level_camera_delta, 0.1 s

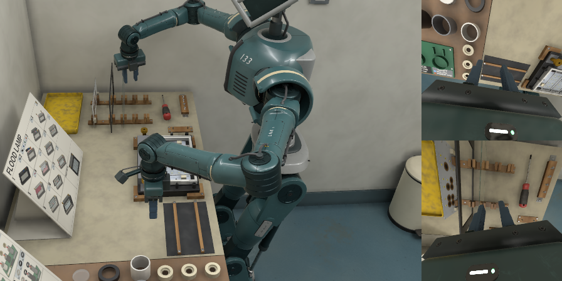R -255 936 1662, -4 97 23, 90 -7 44, 30. L -98 945 958, -1 100 0, -13 0 99, 40. Base. Camera 1124, 4 59 81, 100 -7 0

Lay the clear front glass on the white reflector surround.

R480497524500523506500 L500500500 B500500500
